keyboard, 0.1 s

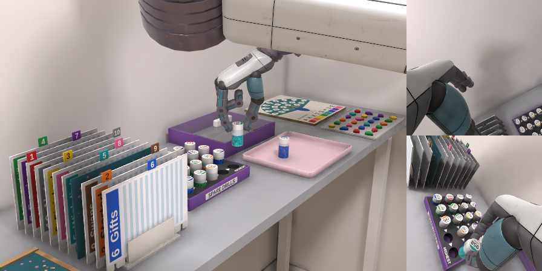R 79 396 1221, 0 100 1, -100 0 -9, 9, tips 21 37 153, 24 77 155, 9 55 78. L -91 0 1069, 0 100 0, 82 0 -57, 119, tips 22 14 152, 30 -130 154, 6 -130 154. Camera 1325, 0 33 94, 100 0 0

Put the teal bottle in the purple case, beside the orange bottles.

R> a10 f7 s14 x9
